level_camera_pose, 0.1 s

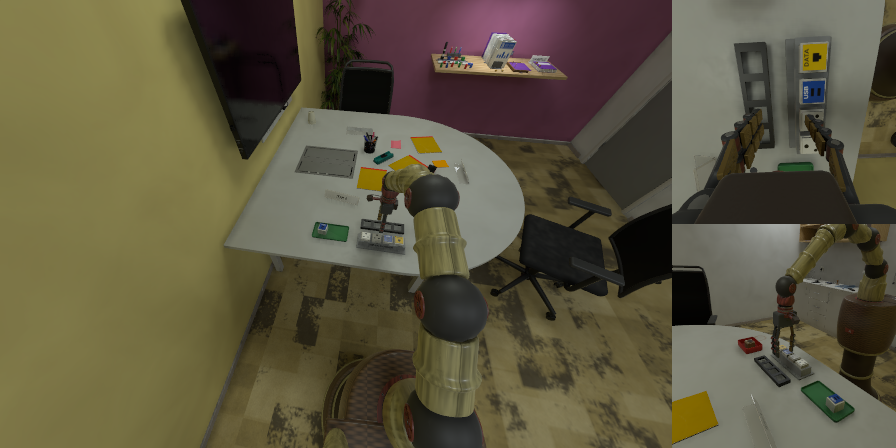R 230 881 690, 0 100 0, -17 0 -99, 69. Camera 984, 0 79 62, 100 0 0
R557720423500600500483500401069

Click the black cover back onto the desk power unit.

R562723433500600500483500401073
